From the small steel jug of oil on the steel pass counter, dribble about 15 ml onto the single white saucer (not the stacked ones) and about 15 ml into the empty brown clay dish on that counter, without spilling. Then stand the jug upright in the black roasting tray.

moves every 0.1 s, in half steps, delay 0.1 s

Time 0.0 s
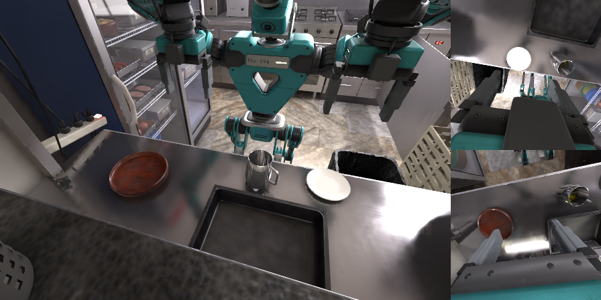C542 R475564375500600500595500470094e442522439 L563561341500600500405500530094e616521389

hold
R502500500500498500500
R504500500500494500500
R508500500500486500500
R512502501500478500500
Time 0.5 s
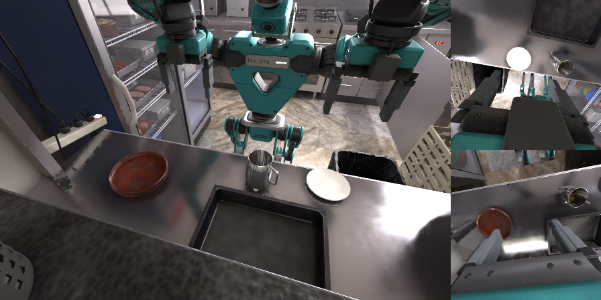C542 R476564374500600500596500473094e442522439 L563561341500600500405500530094e616521389

R516504501502470500500
R520506501502462500500
R524508501502454500500
R528510503504448500500e509504483
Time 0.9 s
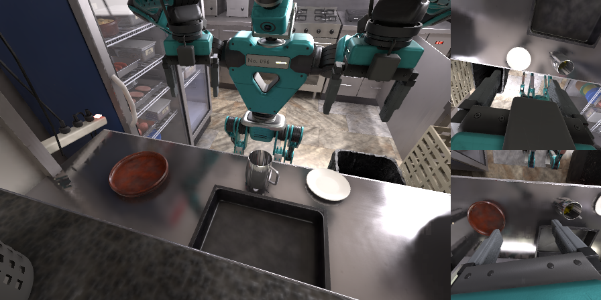C542 R481566375500600501600500504094e443524436 L563561341500600500405500530094e616521389

R530512502506446502500e513504481
R530514502506446502500e515508479
R528516503506446502500e515510477
R528516503508446504500e517508475
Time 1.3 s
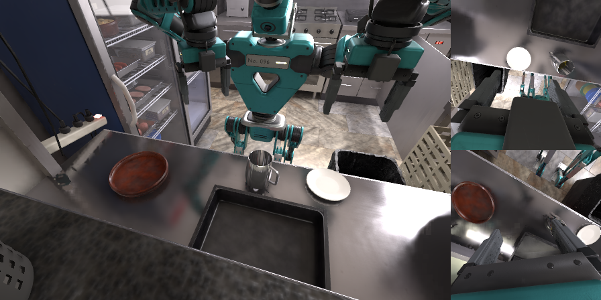C542 R487568375498600505592500540094e445525433 L563561341500600500405500530094e616521389

R528518503508446506500e521508473
R528520503508446508500e521508475
R526520503508446508500e525508475
R526520501509446510500e527506477
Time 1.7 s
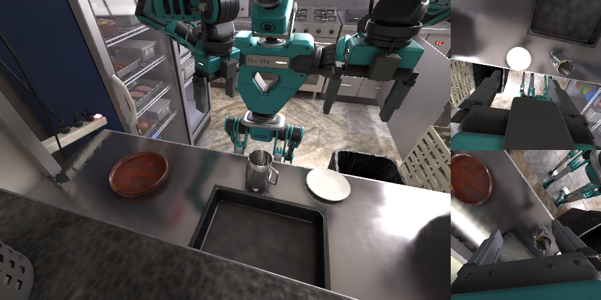C542 R494573376489599509563500577094e451527426 L563561341500600500405500530094e616521389

R524522501507446512500e527506477
R524524501507446514500e527506479
R524524499505448516500e529504480
R524524499505448518500e533498484
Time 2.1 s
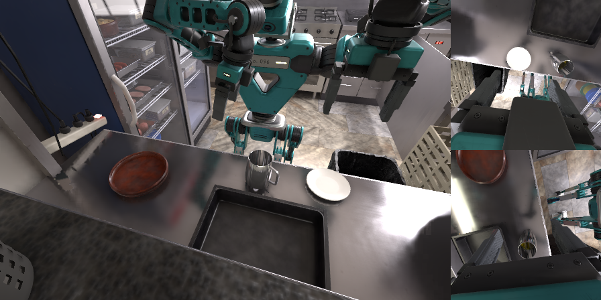C542 R499578376475597507527500596094e458528421 L563561341500600500405500530094e616521389

R524524499503448518500e538484494
R524524497501448518500e536484496
R524524495499450520500e532492492
R524526495497450520500e528498493
